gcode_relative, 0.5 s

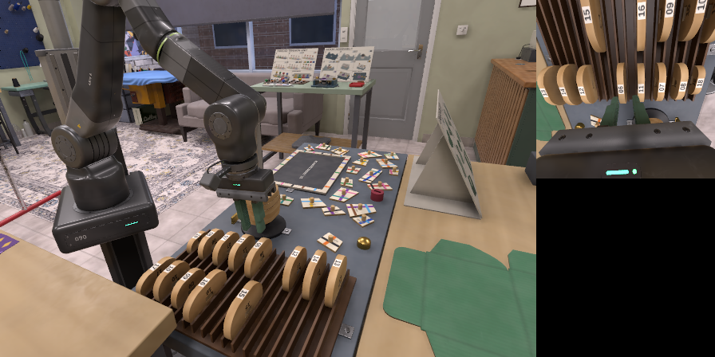R 513 291 110, 6 9 -99, -80 -59 -10, 24. Base. Camera 998 94 464, -81 40 -43, 46 89 -5

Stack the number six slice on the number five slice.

G91 G1 X13.9 Y0.0 Z-15.7 A-4.2 B2.7 C-1.6 S24.1
